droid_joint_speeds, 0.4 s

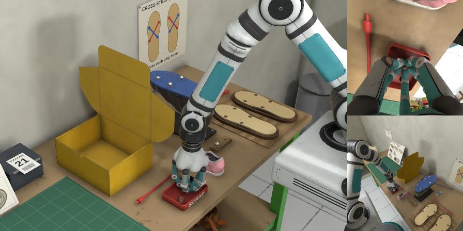R joints -32 35 123 0 22 -113, 419 228 846, 0 0 -100, -82 57 0, 10, tips 0 -14 146, 12 -5 147, 7 10 146, -8 10 146, -14 -5 147. Torso joints 722. Base. Camera -311 1224 1906, 52 -65 -55, -77 -64 3

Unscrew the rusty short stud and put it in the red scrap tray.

[0.00, 0.00, 0.00, 0.00, 0.00, 0.00, 0.92, 0.003, -0.028, 0.013, 0.035, -0.008, 0.018, 0.013, 0.023, 0.013, -0.016, 0.033, 0.016, -0.045, -0.010, 0.023, 0.000, 0.000, 0.000, 0.000]
